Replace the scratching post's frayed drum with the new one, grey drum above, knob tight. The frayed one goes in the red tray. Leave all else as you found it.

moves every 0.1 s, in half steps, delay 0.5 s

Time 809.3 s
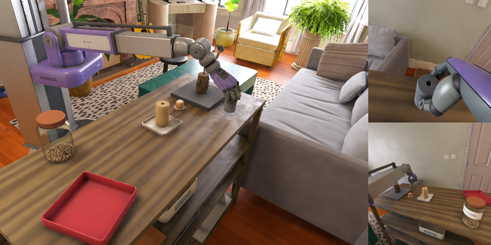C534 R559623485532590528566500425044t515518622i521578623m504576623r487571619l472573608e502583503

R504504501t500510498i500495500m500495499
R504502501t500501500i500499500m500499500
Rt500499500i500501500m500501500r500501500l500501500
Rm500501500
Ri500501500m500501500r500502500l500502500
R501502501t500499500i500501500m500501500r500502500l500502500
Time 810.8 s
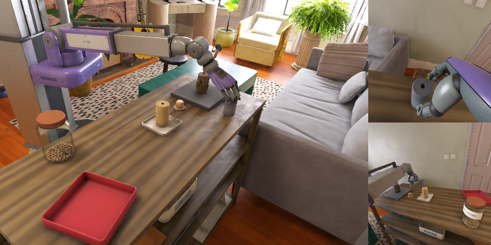C534 R555616483533590528565500424064t515508622i521588623m503587623r487586619l472587605e498577502

R423486574504528496500
R431490580504530496500
R442492586503530497500
R459496582503526497500
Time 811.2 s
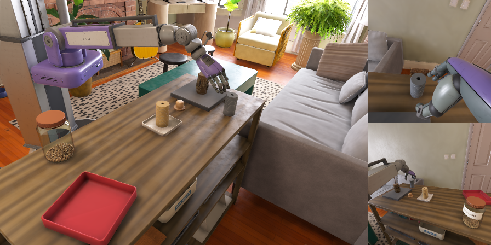C534 R541609491539589523553499415065t515507622i521588623m503587623r487588619l472589604e484572515

R476502573503522497500
R491506554503516500500
R498506534501508501500
R503504517500504500500
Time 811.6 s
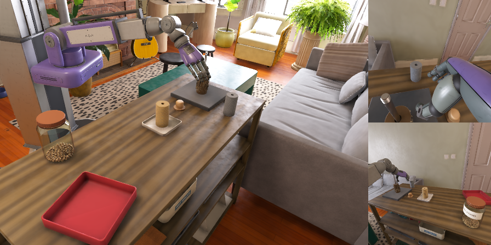C534 R526605508547587515533499405065t515507622i521588623m503587623r487588619l472589604e470571536

R503504506
hold
hold
hold
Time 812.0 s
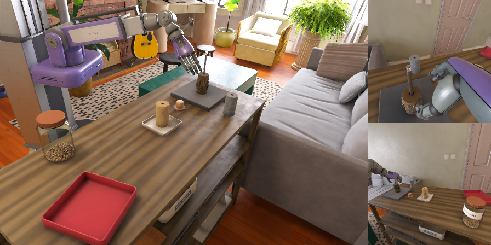C534 R522605519550586511521500402065t515507622i521588623m503587623r487588619l472589604e467572549

hold
R507512504
R514524505
R526542508501498501500
R534558510t500502500m501498500r500498500l500499500
R534556510t500505500i500496500m501495500r500495500l500496501
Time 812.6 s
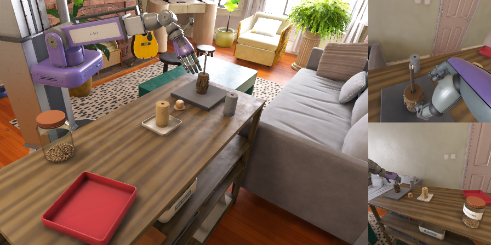C534 R522605520550586510520500402065t515507622i521588623m503587623r487588619l472589604e467572550

R526546508r500495500l500497501
R519534504m500495500r500495500l501500500
R513524504t500502500i500496500m500494500r500495500l500499500
R509514503t500502500i500495500m500494499r500495500l500498501
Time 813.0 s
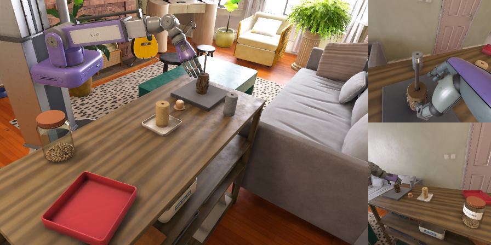C534 R528615521550586511521501402063t515508622i521588623m504586623r487587619l472588605e471578550

Rt500502500m500494499r500495500l500499500
Rt500503500i500496500m500499500r500495500
Rt500503500i500495500r500495500l500497501
Rt500503500r500495500l500496501
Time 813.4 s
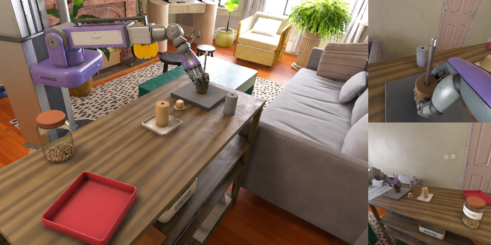C534 R531620522550586511521501402054t515512622i521583623m504580623r487581619l472586605e475584551

Rt500503500i499500500r500495500l500495501
Rt500499500i500499500r500499500l500495501
Rt500506499i500495500m500497499l500493501
R503502503t501513497i500491499m500495499
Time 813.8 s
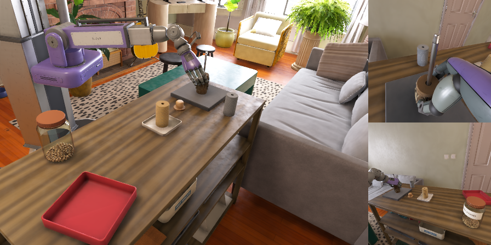C534 R531621522550586511521501402048t515515622i521578623m504578623r487575619l472584606e475584551

R503488503t501518496i499489499m500494499
R501470501m500494499
R501446501t502518496i500488498m500492498r500498500l500498500
R501426501
